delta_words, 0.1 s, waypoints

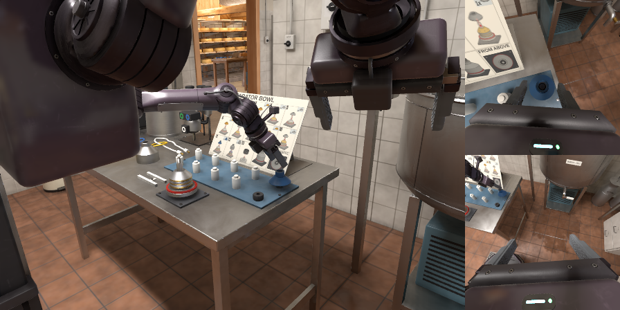R 171 97 378, 36 73 58, 89 -8 -45, 110. L 133 383 997, 50 83 23, 41 0 -91, 62. Base. Camera 1250, -1 34 94, 100 4 0

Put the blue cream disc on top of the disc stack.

R left 1 away 1 tipaway 0 L right 7 down 3 away 2 tipaway 0 B500500500
